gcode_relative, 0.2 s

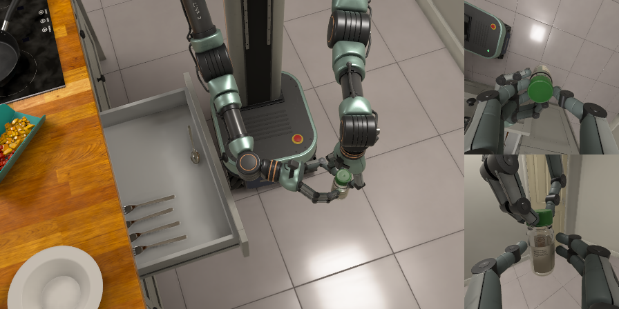R 659 41 945, 44 90 -2, 90 -44 0, 45, tips 0 -31 145, 12 30 147, -12 30 147. L 667 57 998, 1 0 -100, 93 36 1, 32, tips 0 24 145, 12 -25 146, -12 -25 147. Camera 1188 -280 2265, -46 5 -89, 21 98 -6

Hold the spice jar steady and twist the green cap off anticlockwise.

T1 G91 G1 X1.8 Y5.2 Z-0.3 A0.0 B0.0 C0.0 S45.5
T2 G91 G1 X0.0 Y0.0 Z0.0 A0.0 B0.0 C0.0 S17.6
